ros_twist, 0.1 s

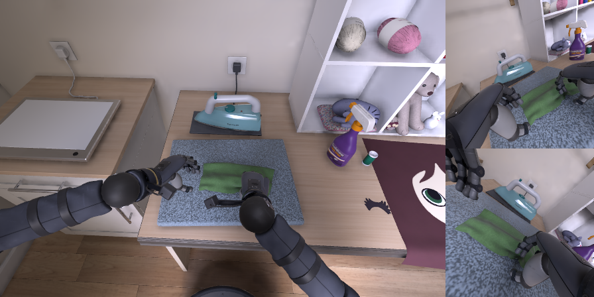R 446 -73 783, 20 -1 -98, 97 -14 20, 32, tips 15 23 124, 23 70 125, 6 70 125, -10 40 65, -21 39 58. L 458 89 840, 11 -42 -90, -93 26 -24, 40, tips 15 -19 124, 21 -74 125, 4 -74 125, -13 -75 121, -27 -77 109. Base. Head 0 50. Camera 127 0 1378, 64 0 -77, 0 -100 0

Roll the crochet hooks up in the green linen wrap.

right_twist: {linear: {x: 0.018, y: -0.010, z: -0.008}, angular: {x: -0.08, y: 0.04, z: 0.00}}
right_gripper: {position: 0.037}
right_thumb: {thumb_x: 0.000, thumb_y: 0.000, thumb_z: 0.000}
right_index: {index_x: 0.000, index_y: 0.000, index_z: 0.000}
right_middle: {middle_x: 0.000, middle_y: 0.000, middle_z: 0.000}
right_ring: {ring_x: 0.000, ring_y: 0.000, ring_z: 0.000}
right_little: {little_x: 0.000, little_y: 0.000, little_z: 0.000}
left_twist: {linear: {x: 0.000, y: 0.000, z: 0.000}, angular: {x: 0.00, y: 0.00, z: 0.00}}
left_gripper: {position: 0.040}
left_thumb: {thumb_x: 0.000, thumb_y: 0.000, thumb_z: 0.000}
left_index: {index_x: 0.000, index_y: 0.000, index_z: 0.000}
left_middle: {middle_x: 0.000, middle_y: 0.000, middle_z: 0.000}
left_ring: {ring_x: 0.000, ring_y: 0.000, ring_z: 0.000}
left_little: {little_x: 0.000, little_y: 0.000, little_z: 0.000}
cmd_vel: {linear: {x: 0.000, y: 0.000}, angular: {z: 0.00}}
head: {pan: 0.00, tilt: 0.00}
